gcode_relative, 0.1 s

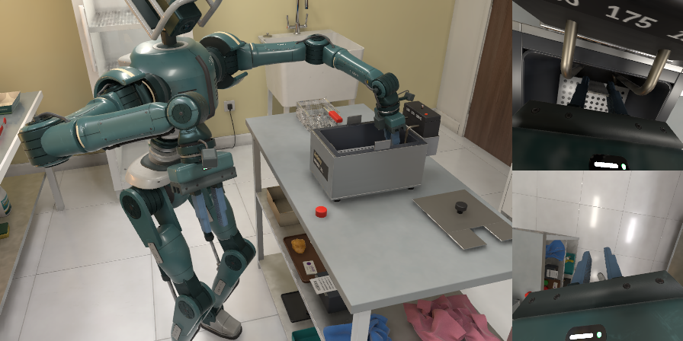R 491 -443 289, 29 -16 -94, -39 -92 4, 24. L 600 353 122, 17 18 -97, 72 -70 0, 32. Base. Camera 920 -959 779, -47 73 -50, 85 52 -3

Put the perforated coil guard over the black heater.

T2 G91 G1 X-0.3 Y-0.2 Z-1.4 A0.0 B0.0 C0.0 S0.0
